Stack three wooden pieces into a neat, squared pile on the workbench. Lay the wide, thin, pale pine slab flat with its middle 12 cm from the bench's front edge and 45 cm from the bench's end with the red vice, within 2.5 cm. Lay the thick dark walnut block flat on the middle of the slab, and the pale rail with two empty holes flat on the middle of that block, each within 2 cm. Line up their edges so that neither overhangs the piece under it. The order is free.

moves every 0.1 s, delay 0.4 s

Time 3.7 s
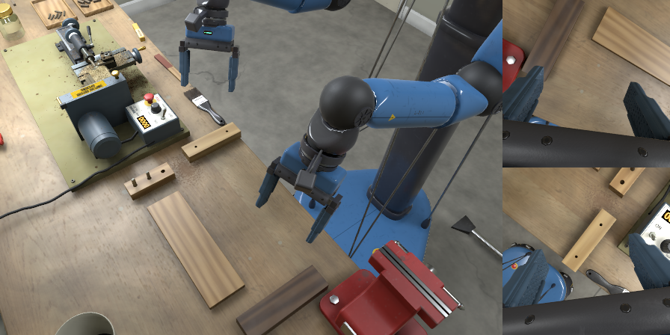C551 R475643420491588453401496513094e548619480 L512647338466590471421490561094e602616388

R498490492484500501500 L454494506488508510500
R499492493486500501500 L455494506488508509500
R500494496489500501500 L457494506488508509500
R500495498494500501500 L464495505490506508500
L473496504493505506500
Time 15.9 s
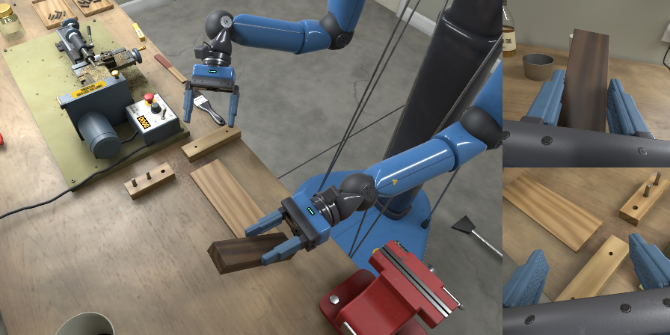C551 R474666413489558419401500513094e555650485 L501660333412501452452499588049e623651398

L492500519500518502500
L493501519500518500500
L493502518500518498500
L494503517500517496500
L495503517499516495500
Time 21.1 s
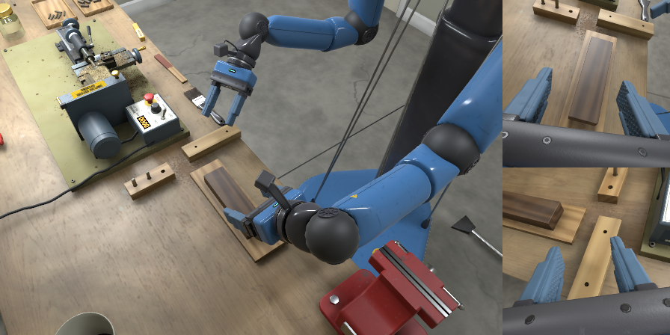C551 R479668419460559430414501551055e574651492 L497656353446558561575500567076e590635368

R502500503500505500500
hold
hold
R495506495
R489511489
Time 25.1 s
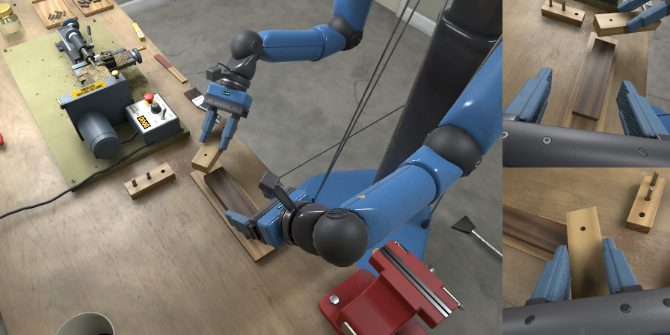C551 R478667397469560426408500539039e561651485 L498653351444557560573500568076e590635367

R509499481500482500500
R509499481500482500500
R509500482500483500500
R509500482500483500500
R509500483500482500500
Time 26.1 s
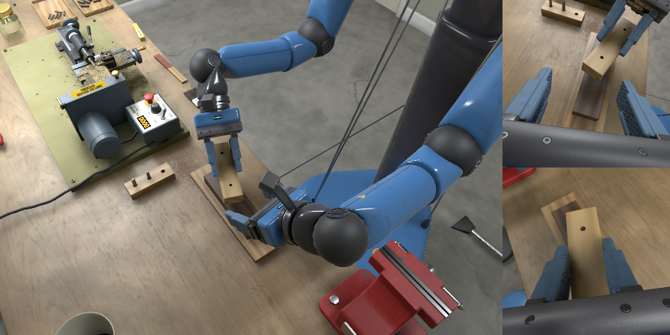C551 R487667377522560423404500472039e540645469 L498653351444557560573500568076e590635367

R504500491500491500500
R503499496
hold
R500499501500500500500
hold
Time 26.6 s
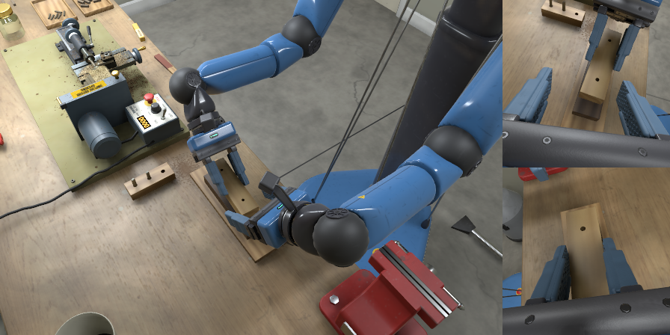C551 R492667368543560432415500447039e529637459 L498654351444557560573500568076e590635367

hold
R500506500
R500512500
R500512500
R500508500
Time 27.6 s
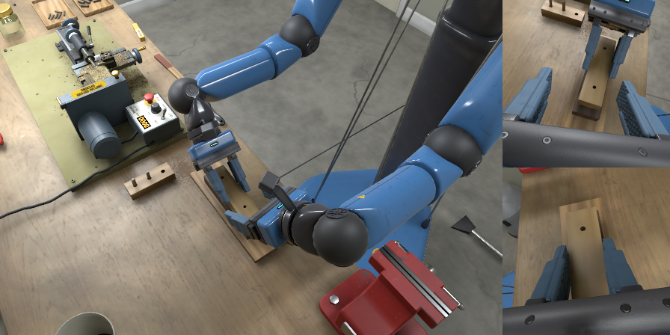C551 R492672367544560433417500445039e528636457 L498653351444557560573500568076e590635367

hold
hold
hold
hold
R497491506
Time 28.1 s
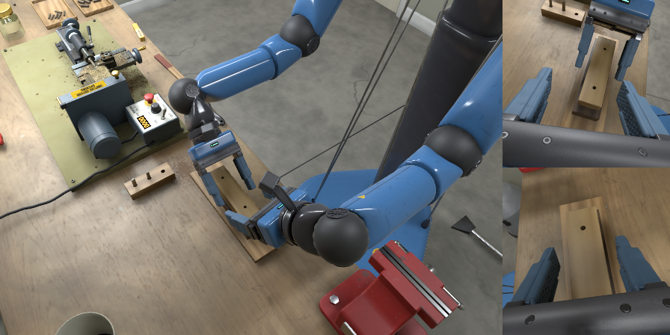C551 R492673367545560433417500445066e528636457 L498653351444557560573500568076e590635367

R493480513500500500528
R492472523
R493469532
R495469537
R498472537
R500479530
R500485521
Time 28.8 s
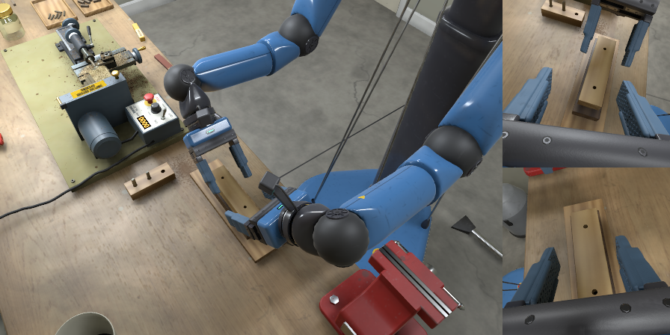C551 R489663375544560433416500445066e528637462 L498654351444557560573500568076e590635367

R500492510
R500497503
hold
R500500500
hold
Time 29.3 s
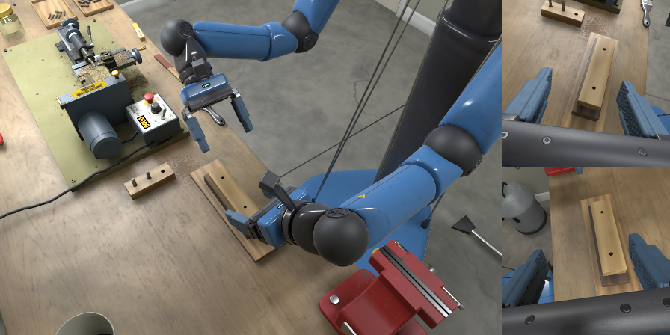C551 R488652390544560433416500445094e529640467 L498653351444557560573500568076e590635367

hold
hold
hold
hold
hold
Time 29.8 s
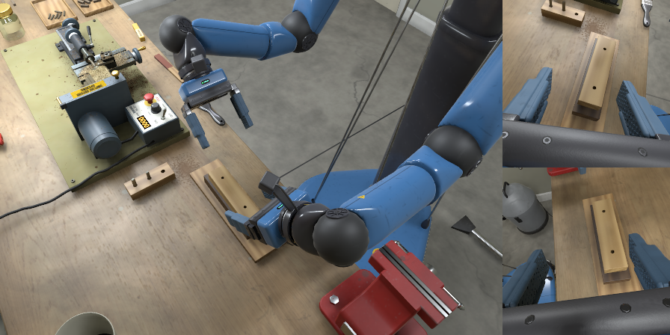C551 R488651390545560433417500445094e528639467 L498653351444557560573500568076e590635367

hold
hold
hold
hold
hold
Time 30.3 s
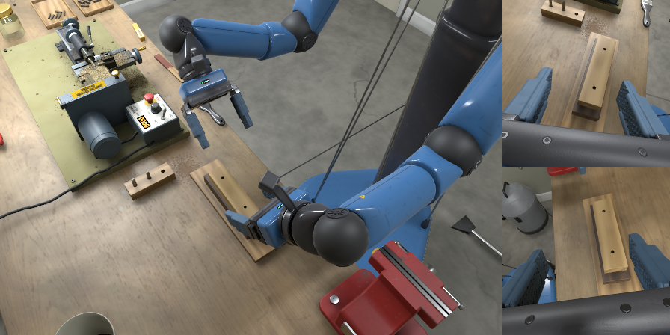C551 R488651390545560433417500445094e528639467 L498653351444557560573500568076e590635367

done
